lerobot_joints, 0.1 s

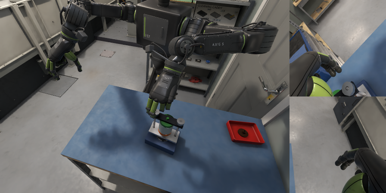R joints 105 19 -90 73 67 -91 76, 619 -103 270, -1 0 -100, 92 -40 -1, 75, tips 15 2 125, 24 92 126, 6 91 126, -10 40 66, -22 39 59. L joints 121 58 -113 106 77 -67 55, 532 280 231, -1 1 -100, -100 -7 1, 55, tips 15 -11 124, 24 -82 125, 6 -82 125, -10 -40 66, -21 -39 59. Torso joints 458. Base. Camera 828 417 639, -57 -37 -74, -56 83 2
{"right_j1.pos": 105.5, "right_j2.pos": 18.9, "right_j3.pos": -90.0, "right_j4.pos": 73.4, "right_j5.pos": 66.8, "right_j6.pos": -90.9, "right_j7.pos": 75.9, "right_grip.pos": 78, "right_thumb_x.pos": 14.5, "right_thumb_y.pos": 1.6, "right_thumb_z.pos": 124.5, "right_index_x.pos": 23.7, "right_index_y.pos": 91.6, "right_index_z.pos": 125.7, "right_middle_x.pos": 6.0, "right_middle_y.pos": 91.4, "right_middle_z.pos": 125.5, "right_ring_x.pos": -9.7, "right_ring_y.pos": 40.0, "right_ring_z.pos": 66.1, "right_little_x.pos": -21.6, "right_little_y.pos": 39.4, "right_little_z.pos": 59.1, "left_j1.pos": 121.0, "left_j2.pos": 57.8, "left_j3.pos": -112.7, "left_j4.pos": 105.8, "left_j5.pos": 76.8, "left_j6.pos": -66.6, "left_j7.pos": 54.8, "left_grip.pos": 58, "left_thumb_x.pos": 14.6, "left_thumb_y.pos": -11.4, "left_thumb_z.pos": 124.1, "left_index_x.pos": 23.6, "left_index_y.pos": -81.5, "left_index_z.pos": 125.4, "left_middle_x.pos": 6.0, "left_middle_y.pos": -81.9, "left_middle_z.pos": 125.4, "left_ring_x.pos": -9.7, "left_ring_y.pos": -40.4, "left_ring_z.pos": 65.7, "left_little_x.pos": -20.9, "left_little_y.pos": -39.3, "left_little_z.pos": 59.5, "t1.pos": 458.0, "forward.pos": 0.0, "left.pos": 0.0, "turn_left.pos": 0.0}

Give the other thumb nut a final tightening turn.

{"right_j1.pos": 105.4, "right_j2.pos": 18.9, "right_j3.pos": -90.0, "right_j4.pos": 73.3, "right_j5.pos": 66.8, "right_j6.pos": -90.9, "right_j7.pos": 75.8, "right_grip.pos": 78, "right_thumb_x.pos": 14.6, "right_thumb_y.pos": 1.7, "right_thumb_z.pos": 124.5, "right_index_x.pos": 23.7, "right_index_y.pos": 91.8, "right_index_z.pos": 125.6, "right_middle_x.pos": 6.0, "right_middle_y.pos": 91.9, "right_middle_z.pos": 125.5, "right_ring_x.pos": -9.7, "right_ring_y.pos": 40.0, "right_ring_z.pos": 66.2, "right_little_x.pos": -21.4, "right_little_y.pos": 39.4, "right_little_z.pos": 59.1, "left_j1.pos": 118.7, "left_j2.pos": 58.4, "left_j3.pos": -113.3, "left_j4.pos": 107.0, "left_j5.pos": 74.3, "left_j6.pos": -64.9, "left_j7.pos": 56.5, "left_grip.pos": 34, "left_thumb_x.pos": 14.6, "left_thumb_y.pos": -23.6, "left_thumb_z.pos": 124.1, "left_index_x.pos": 23.6, "left_index_y.pos": -69.3, "left_index_z.pos": 125.4, "left_middle_x.pos": 6.0, "left_middle_y.pos": -69.6, "left_middle_z.pos": 125.4, "left_ring_x.pos": -9.7, "left_ring_y.pos": -41.0, "left_ring_z.pos": 65.2, "left_little_x.pos": -20.7, "left_little_y.pos": -39.3, "left_little_z.pos": 59.6, "t1.pos": 458.0, "forward.pos": 0.0, "left.pos": 0.0, "turn_left.pos": 0.0}
